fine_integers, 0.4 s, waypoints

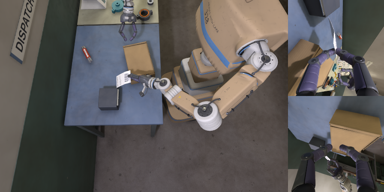R 503 -173 158, 20 58 -79, -97 -1 -25, 17, tips 0 -17 145, 0 16 146. L 540 74 149, 67 -60 -43, 45 -14 88, 0, tips 0 6 146, 0 -6 146. Base. Camera 539 528 1101, -5 -32 -95, -97 22 -3
50289,-17268,15774,-18542,16976,3353,1654,0,-1703,14537,0,1611,14559,54010,7387,14935,17729,10130,4101,0,0,558,14566,0,-636,14600,0,0,0

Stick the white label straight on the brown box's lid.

50423,-17305,15901,-18527,16985,3334,1963,0,-1851,14617,0,1776,14644,48741,-964,17600,18093,12524,2731,30,0,-431,14111,0,812,13893,1,0,1
